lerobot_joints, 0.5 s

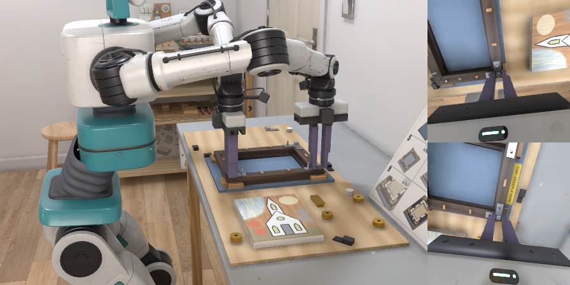R joints 102 20 -116 72 -72 74 137, 555 -137 836, 0 0 -100, 100 -1 0, 19. L joints 106 -12 -108 91 -74 69 95, 319 -125 836, 0 0 -100, -4 -100 0, 19. Torso joints 296. Base. Camera 18 -1316 1350, 20 92 -33, 98 -22 -3
{"right_j1.pos": 102.3, "right_j2.pos": 20.4, "right_j3.pos": -116.2, "right_j4.pos": 72.1, "right_j5.pos": -71.7, "right_j6.pos": 73.6, "right_j7.pos": 137.0, "right_grip.pos": 15, "left_j1.pos": 105.9, "left_j2.pos": -12.2, "left_j3.pos": -107.8, "left_j4.pos": 91.1, "left_j5.pos": -73.8, "left_j6.pos": 69.3, "left_j7.pos": 95.3, "left_grip.pos": 15, "t1.pos": 295.8, "forward.pos": 0.0, "left.pos": 0.0, "turn_left.pos": 0.0}

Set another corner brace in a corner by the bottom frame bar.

{"right_j1.pos": 104.2, "right_j2.pos": 22.1, "right_j3.pos": -115.1, "right_j4.pos": 71.8, "right_j5.pos": -70.8, "right_j6.pos": 76.4, "right_j7.pos": 132.2, "right_grip.pos": 29, "left_j1.pos": 108.1, "left_j2.pos": -8.0, "left_j3.pos": -105.8, "left_j4.pos": 93.4, "left_j5.pos": -72.1, "left_j6.pos": 71.4, "left_j7.pos": 93.1, "left_grip.pos": 19, "t1.pos": 295.8, "forward.pos": -0.2, "left.pos": 0.0, "turn_left.pos": 0.0}
